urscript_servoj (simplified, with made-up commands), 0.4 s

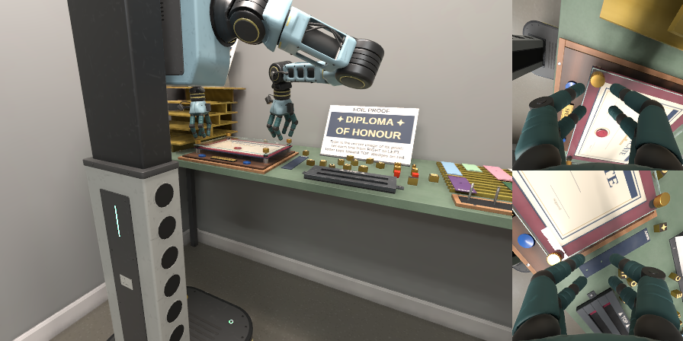R joints 50 58 -68 128 -125 84 -88, 408 -181 923, 23 4 -97, 88 -44 19, 32, tips 18 -25 131, 19 24 131, -19 24 131, -19 -24 131. L joints 59 57 -82 127 -114 81 87, 356 160 898, 2 -8 -100, 95 30 0, 33, tips 18 24 131, 19 -25 131, -19 -24 131, -19 24 131. Torso joints 750. Base. Camera -515 -559 1074, 85 45 -29, 47 -88 2
right: servoj([0.8665, 1.0198, -1.1820, 2.2354, -2.1827, 1.4683, -1.5431])
right: rq_move(182)
right: set_thumb([0.018, -0.025, 0.131])
right: set_index([0.019, 0.024, 0.131])
right: set_middle([-0.019, 0.024, 0.131])
right: set_ring([-0.019, -0.024, 0.131])
left: servoj([1.0268, 1.0006, -1.4228, 2.2215, -1.9862, 1.4157, 1.5155])
left: rq_move(180)
left: set_thumb([0.018, 0.024, 0.131])
left: set_index([0.019, -0.025, 0.131])
left: set_middle([-0.019, -0.024, 0.131])
left: set_ring([-0.019, 0.024, 0.131])
set_torso([0.750])
set_base([0.000, 0.000, 0.0000])

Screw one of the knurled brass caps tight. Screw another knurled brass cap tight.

right: servoj([0.9614, 0.8661, -1.3468, 2.1700, -2.0784, 1.6464, -2.1717])
right: rq_move(180)
right: set_thumb([0.019, -0.025, 0.131])
right: set_index([0.019, 0.025, 0.131])
right: set_middle([-0.019, 0.025, 0.131])
right: set_ring([-0.019, -0.025, 0.131])
left: servoj([0.9684, 0.9964, -1.3710, 2.2201, -2.0614, 1.4491, 2.2218])
left: rq_move(179)
left: set_index([0.019, -0.024, 0.131])
left: set_middle([-0.019, -0.025, 0.131])
set_base([0.000, 0.000, -0.0001])
